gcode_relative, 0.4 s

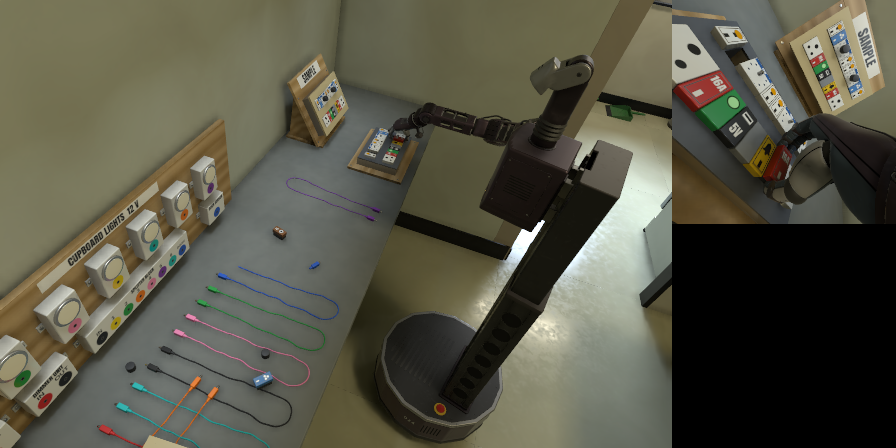R 580 -392 67, 7 -32 -95, 97 22 -1, 40, tips 12 13 104, 20 65 105, 5 66 105, -9 36 47, -18 35 42. Base. Camera 4 1063 1026, 35 -63 -70, -82 -57 10

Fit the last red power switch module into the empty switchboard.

G91 G1 X-0.1 Y-0.6 Z4.5 A0.0 B0.0 C0.0 S47.9
M100 (thumb) -0.7 -13.8 1.1
M100 (index) 0.1 9.0 0.2
M100 (middle) 0.0 9.0 0.3
